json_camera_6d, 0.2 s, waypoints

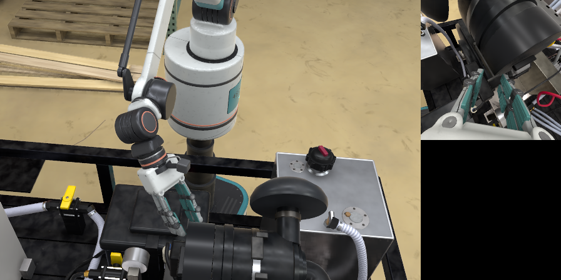R -61 189 1037, 40 88 27, -70 48 -53, 42. Camera 2039, 5 -71 -71
{"arm": {"position": [-0.061, 0.189, 1.037], "rotation": [0.594, -0.017, -0.804, -0.699, 0.482, -0.527], "gripper": 0.042}}

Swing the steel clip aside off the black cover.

{"arm": {"position": [-0.062, 0.189, 1.037], "rotation": [0.599, -0.019, -0.800, -0.693, 0.487, -0.531], "gripper": 0.002}}
